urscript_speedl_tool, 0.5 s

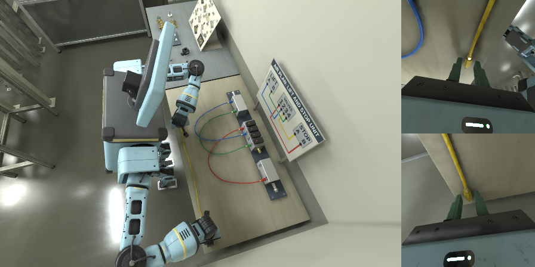R 53 1060 -95, 8 94 -34, 97 1 25, 28. L -123 1060 570, -9 93 37, -97 1 -26, 28. Base. Camera 1084, 1 90 43, 100 -1 0

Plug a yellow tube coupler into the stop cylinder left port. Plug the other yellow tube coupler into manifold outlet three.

speedl(in_tool([0.003, 0.000, 0.011, 0.00, 0.00, 0.00]), a=5) # right
rq_move(191) # right
speedl(in_tool([0.005, -0.001, 0.011, 0.00, 0.00, 0.00]), a=5) # left
rq_move(191) # left
set_base([0.000, 0.000, 0.000])
